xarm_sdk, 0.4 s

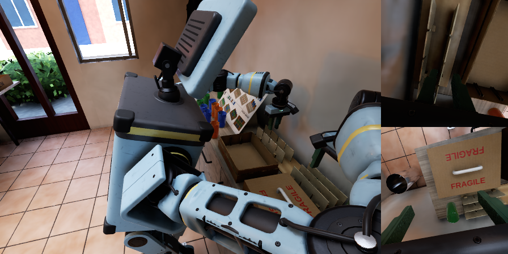R 448 -302 298, 0 1 -100, 1 100 1, 110. L 601 145 150, 0 -1 -100, -100 -1 0, 26. Base. Camera 33 -536 689, 16 82 -56, 98 -21 -3
right.set_servo_cartesian([447.7, -301.6, 298.4, 179.3, 0.3, 179.6])
right.set_gripper_position(850)
left.set_servo_cartesian([601.3, 145.1, 149.9, 179.7, -0.5, -89.5])
left.set_gripper_position(199)
base.move(0.0, 0.0, 0.0)

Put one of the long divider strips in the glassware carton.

right.set_servo_cartesian([447.7, -301.7, 298.5, 179.3, 0.3, 179.6])
left.set_servo_cartesian([601.8, 146.0, 142.1, 179.9, -0.5, -89.3])
